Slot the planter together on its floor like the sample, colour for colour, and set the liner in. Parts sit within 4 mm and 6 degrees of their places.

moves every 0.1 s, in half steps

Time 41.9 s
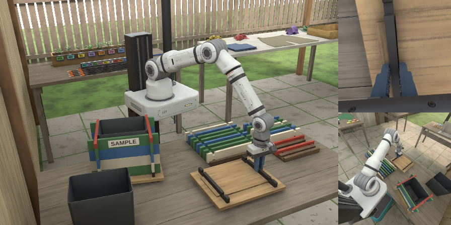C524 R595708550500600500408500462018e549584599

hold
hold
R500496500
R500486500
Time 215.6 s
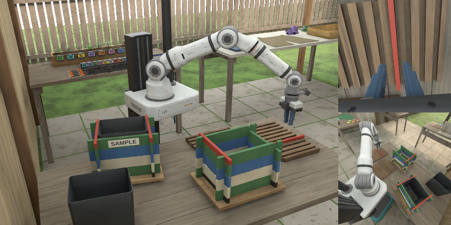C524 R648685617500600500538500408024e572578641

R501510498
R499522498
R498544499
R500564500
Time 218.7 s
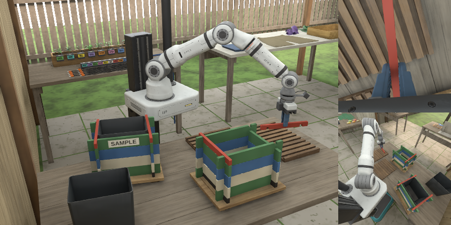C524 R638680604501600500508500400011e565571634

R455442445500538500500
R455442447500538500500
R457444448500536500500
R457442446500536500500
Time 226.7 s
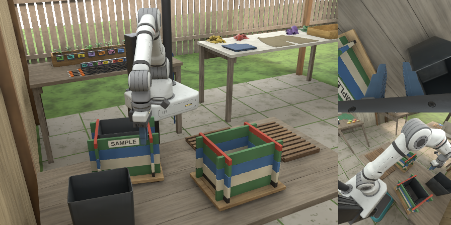C524 R475645511500600497487497401024e479550597

R397496468498474501500
R399494469498474501500
R399494467499476502500
R401496467500476500500
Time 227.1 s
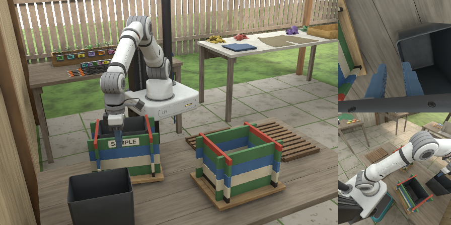C524 R450644503500600497508497400024e469557591

R410498472500478500500
R427498479498482499500
R452498486498488501500
R473498492499494502500
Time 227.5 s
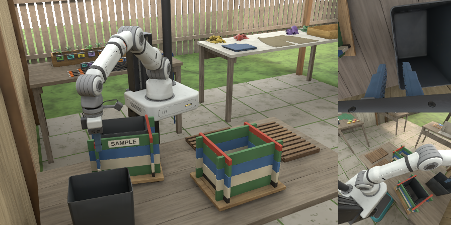C524 R435643498501600496522496402024e461566587

hold
R498500499500498500500
R500500500
hold
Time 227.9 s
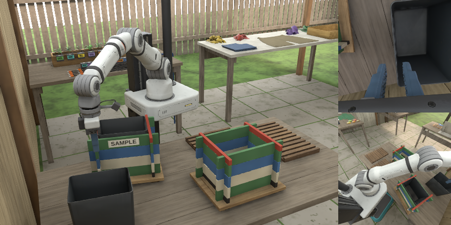C524 R433643498501600496523496403024e460567587

R500502500
R501510498
R501524498500502500500
R501542498
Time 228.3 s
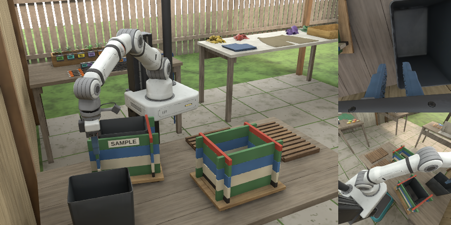C524 R433647497501600496522496403024e460568586

R502558499500502500500
R502568499
R501568498
R501562498
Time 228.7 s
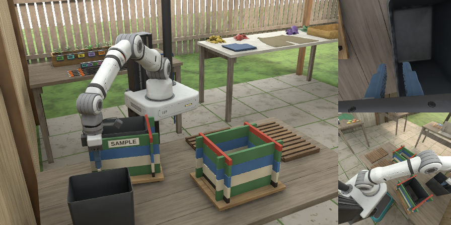C524 R434661497501600497522496402024e460572583

R500552500
R500540500
R499528502
R500516500
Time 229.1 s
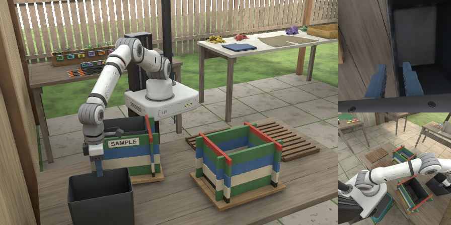C524 R434669497501600497522496402024e459576581

R500506500
hold
R500500500500502500476
hold
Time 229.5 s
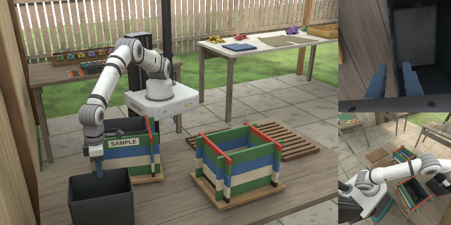C524 R434669497501600496521496402024e459576581

hold
hold
hold
hold
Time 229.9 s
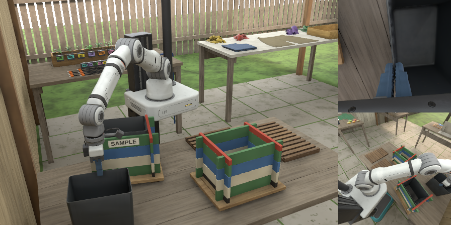C524 R434669497501600496521496402003e459576581

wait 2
R499488502
R499474502
R504448501
R510428503
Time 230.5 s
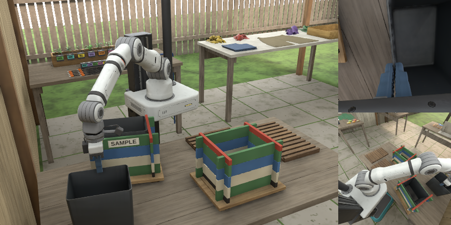C524 R434664497501600497521497402003e459574582

R526418512496498501500
R542418520
R561422528498498499500
R572430531500496500500
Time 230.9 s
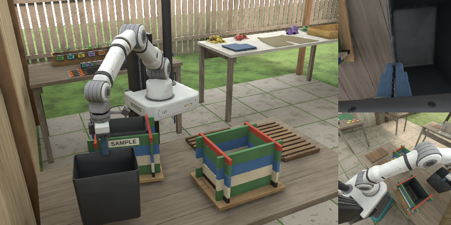C524 R440650500500600496522496402003e465561589

R577434535
R579434535498496499500
R579434537
R579436537499498498500
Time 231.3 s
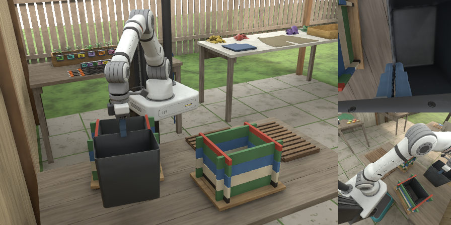C524 R459634509500600496525496403003e474549599

R579436535498496499500
R579436535498496499500
R579434537
R579434535499498498500
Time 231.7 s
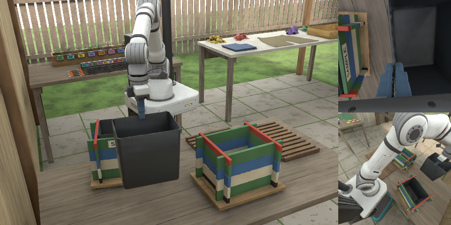C524 R476621517501600496527496404003e482540609

R579436535498496499500
R579438535498496499500
R583444538498496499500
R585454539498496499500
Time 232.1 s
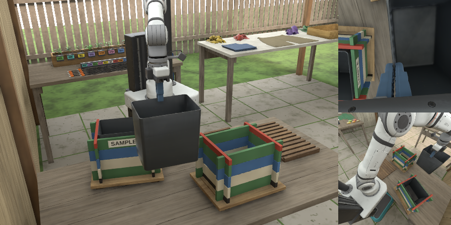C524 R493608524501600496529496404003e488534619

R588468540
R592480541499496498500
R596490542499496498500
R597496545498496499500
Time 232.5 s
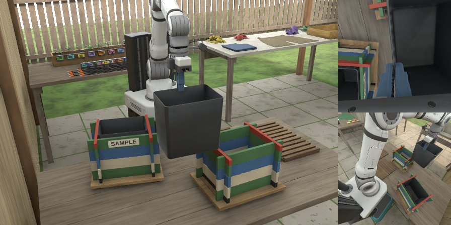C524 R513604534501600496532495405003e494530626

R597498545498496499500
R597498545499496498500
R595498544499496498500
R597498545500496500500
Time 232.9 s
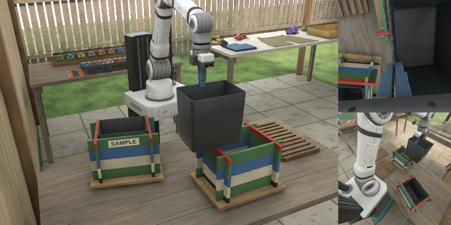C524 R531604542502600495534495406003e499529631

R597498545500496500500
R596500542499496498500
R586502540499496498500
R574502534498496499500
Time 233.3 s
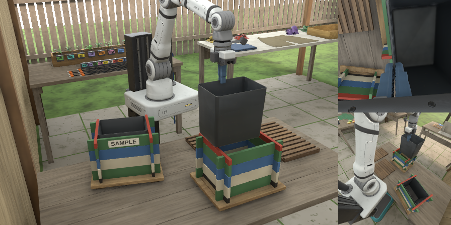C524 R554604553502600496537495407003e505529634

R552502523
R531502515
R512500508
hold
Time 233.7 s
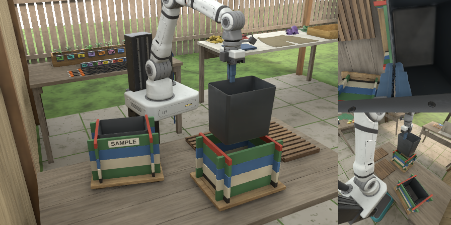C524 R562605557502600496538495408003e508529634

hold
hold
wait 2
R499498498
hold
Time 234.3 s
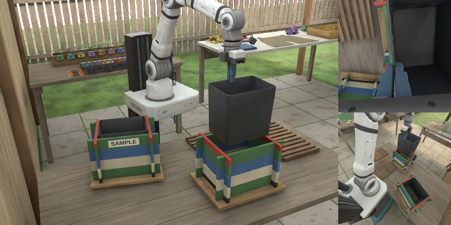C524 R562606556502600496538495408003e508529634

R498496499
hold
hold
R500502500
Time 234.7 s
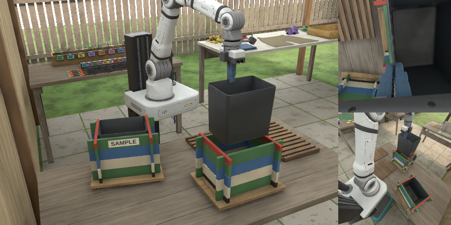C524 R561605556502600496538495408003e508529634

R500508500
R499516502
R499522502
R499532502
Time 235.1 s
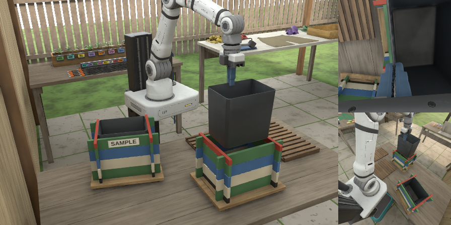C524 R561610556502600495538495408003e509530634

R500542500
R500554500
R500562500
R500570500
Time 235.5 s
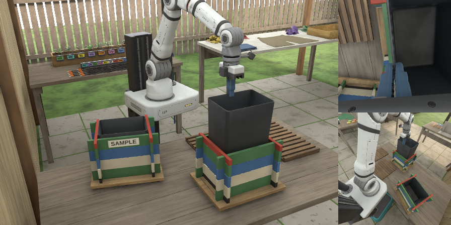C524 R562622556502600495538495408003e510531631

R500574500
R499578502
R500578500
R500578500
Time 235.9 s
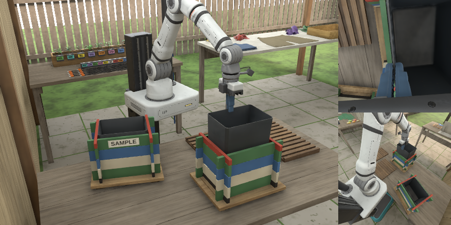C524 R562637556502600495538495408003e514534626

R500574500
R498566499
R498558499
R499548502
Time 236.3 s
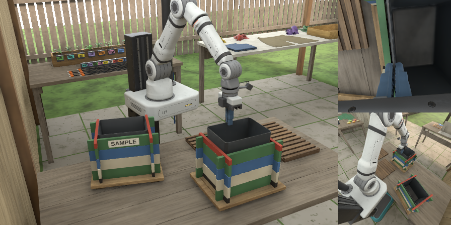C524 R561654556502600495538495408003e518539620

R499538502
R500528500
R500518500
R500510500
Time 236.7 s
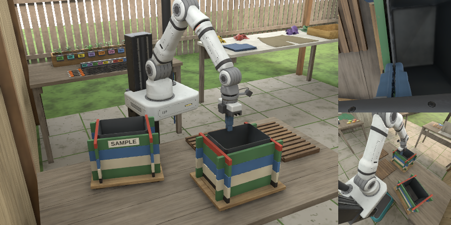C524 R562660556502600495538495408003e520541618

R500504500
hold
hold
R500502500500500500521
hold
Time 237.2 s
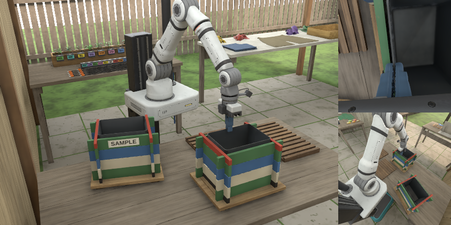C524 R562660556502600496538495408003e520542617

hold
hold
R499498502
hold
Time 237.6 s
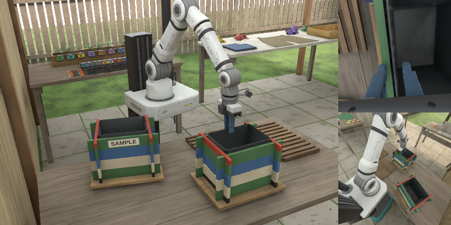C524 R562661556502600496538495408024e520542617

R500492500
R500482500
R497464503
R496442507
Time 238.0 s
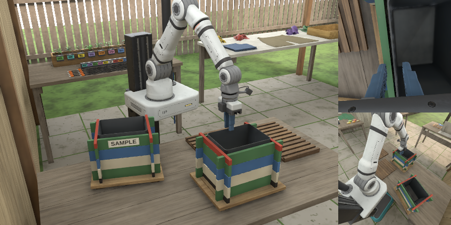C524 R562657556502600496538495408024e519540619

R490426520
R481422536
R472426554500500500516
R465432571
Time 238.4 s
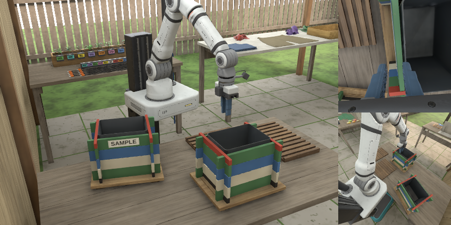C524 R558641563502600495538495408024e511532630

R464440575
R465448569
R472462554
R481474536
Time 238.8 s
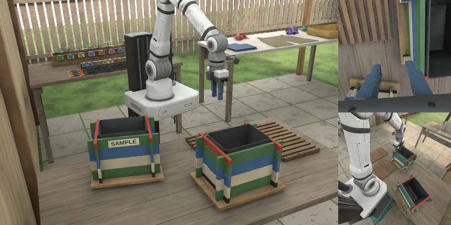C524 R551630578503600495538494408040e501525645

R490486520
hold
hold
hold
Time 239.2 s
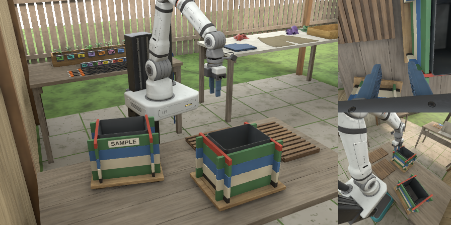C524 R549628580502600495538495408040e499524648

hold
hold
hold
hold
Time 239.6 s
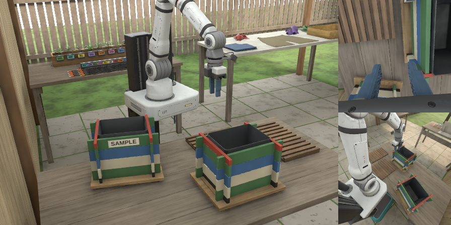C524 R549628580502600495538495408040e499524648

hold
hold
hold
hold
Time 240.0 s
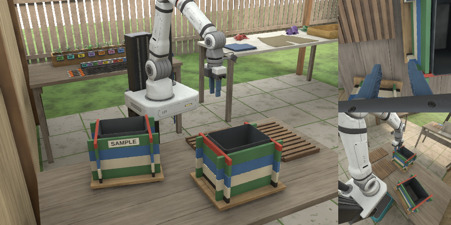C524 R549628580502600495538495408040e499524648

done
